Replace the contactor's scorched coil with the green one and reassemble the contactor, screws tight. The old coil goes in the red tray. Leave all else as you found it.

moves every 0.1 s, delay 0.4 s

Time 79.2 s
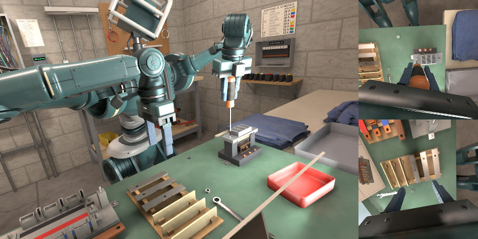C519 R482560368500600500441500581070e415511333 L536542412494598518594500533029e564495473

L501504500499501499500
L501504499498501499500
L501504498497500499500
L501504498495500498500
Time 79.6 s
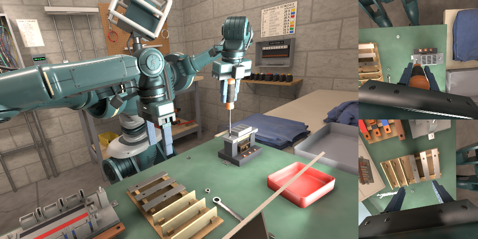C519 R482560368500600500441500581070e415511333 L536543412494598518594500533029e564496473

L502504497494500498500
L502504497494500498500
L502504497494500497500
L502504496494500497500
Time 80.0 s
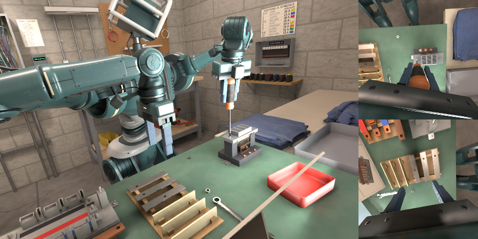C519 R482560368500600500441500581070e415511333 L536543412494598517595500533029e564496474

L502504496494500497500e501497507
L502504497494500497500
L502504497494500497500
L503504497494500498500
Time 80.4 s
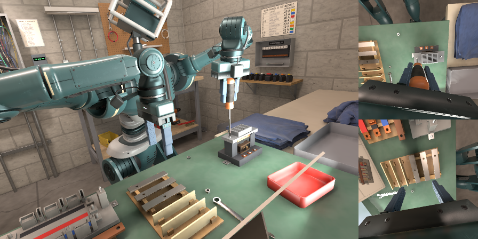C519 R482560368500600500441500581070e415511333 L536543412496599510595500533029e565496476

L503504497495500498500
L502504497496500498500
hold
hold
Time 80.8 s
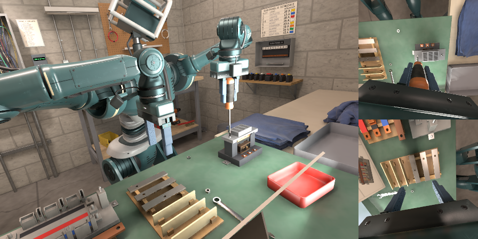C519 R482560368500600500441500581070e415511333 L536543412498600505595500533029e566495478

hold
L502504498497500498500
L502503497496500498500
L502503497495500498500
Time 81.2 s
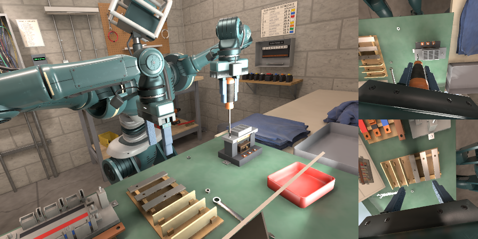C519 R482560368500600500441500581070e415511333 L536543411499600502594500533029e566495479

L502503497
L502503497497500498500
hold
L501503498499500499500
L501503499500500499500
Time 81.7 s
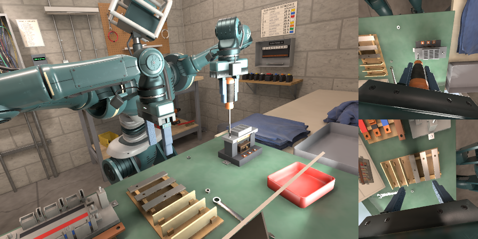C519 R482560368500600500441500581070e415511333 L536543411500600499594500533029e566495480

L501503500501500500500
hold
L500503501
L500503501501500499500
